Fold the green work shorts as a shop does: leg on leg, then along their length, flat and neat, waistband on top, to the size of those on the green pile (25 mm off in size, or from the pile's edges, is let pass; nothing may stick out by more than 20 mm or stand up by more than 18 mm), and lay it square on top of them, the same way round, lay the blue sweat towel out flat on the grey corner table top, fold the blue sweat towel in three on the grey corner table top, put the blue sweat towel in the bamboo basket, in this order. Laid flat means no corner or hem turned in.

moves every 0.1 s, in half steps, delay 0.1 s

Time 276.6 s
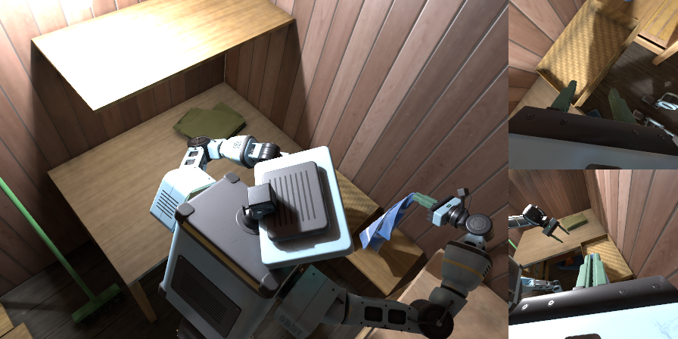C554 R667741402453544576585500553003e651747302 L575800453557582510469533411060e478787472

R486436505517514509500e494492476
R492456503510508505500e495490484
R496472500506504504500
R498490502
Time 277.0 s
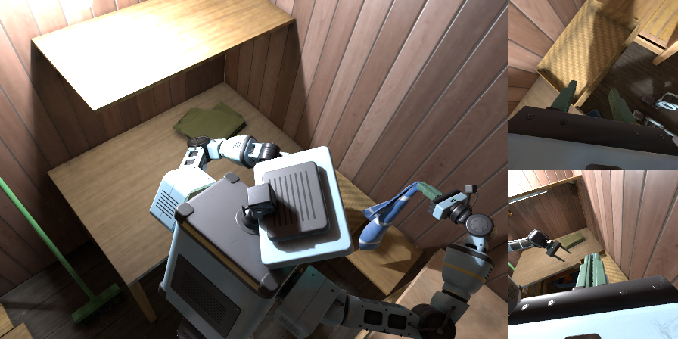C554 R664727403458532585590500544003e650745299 L575800453557582511469533411060e478786472

hold
hold
hold
R500500500500502500500
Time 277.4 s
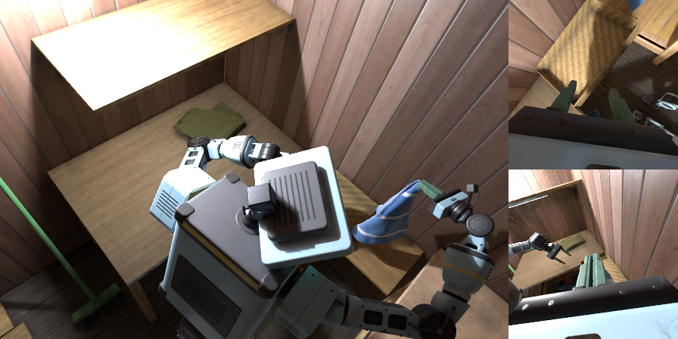C554 R664726403459531586590500543003e650745299 L575800453557582510469533411060e478786472

hold
hold
hold
hold
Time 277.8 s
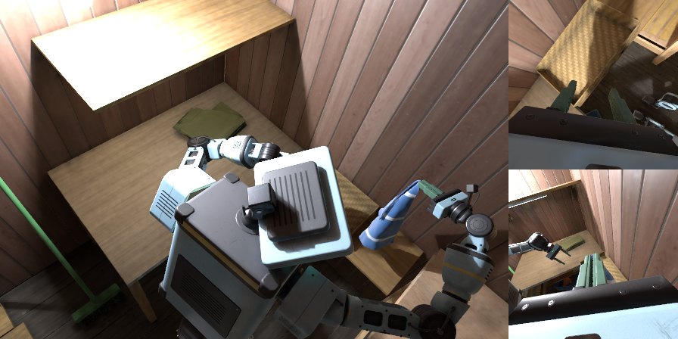C554 R664726403459531586590500543003e650745298 L575800453557582510469533411060e478786472

hold
hold
hold
hold
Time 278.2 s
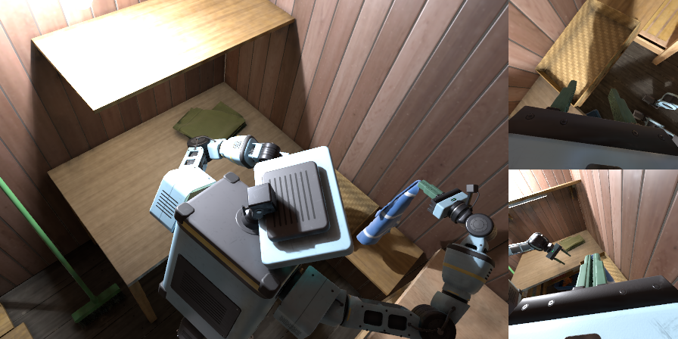C554 R664726403459531586590500543003e650745298 L575800453557582510469533411060e478786472

hold
hold
hold
hold
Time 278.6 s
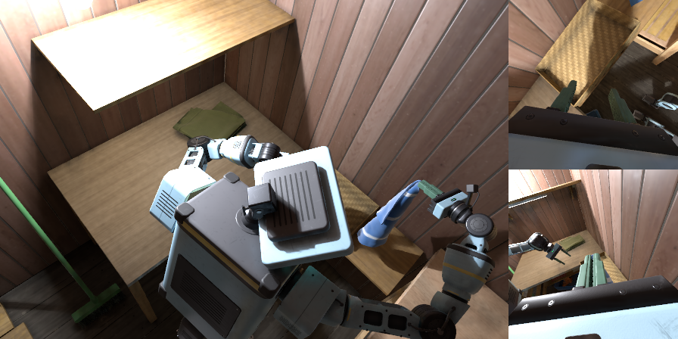C554 R664726403459531586590500543003e650745298 L575800453557582510469533411060e478786472

hold
hold
hold
hold
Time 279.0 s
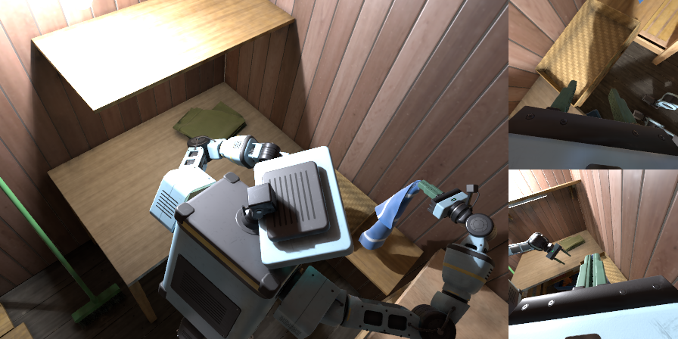C554 R664726403459531586590500543003e650745298 L575800453557582510469533411060e478786472

hold
hold
hold
hold
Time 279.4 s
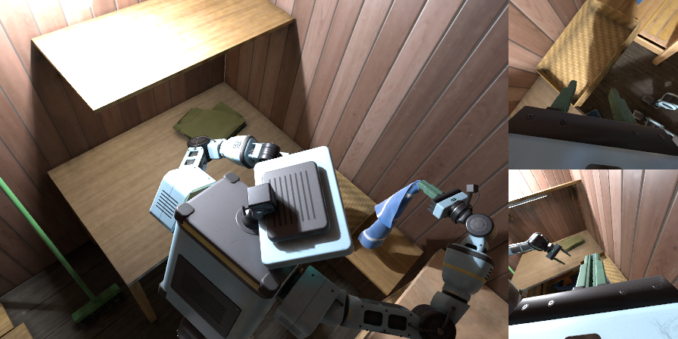C554 R664726403459531586590500543003e650745298 L575800453557582510469533411060e478786472

hold
hold
hold
hold
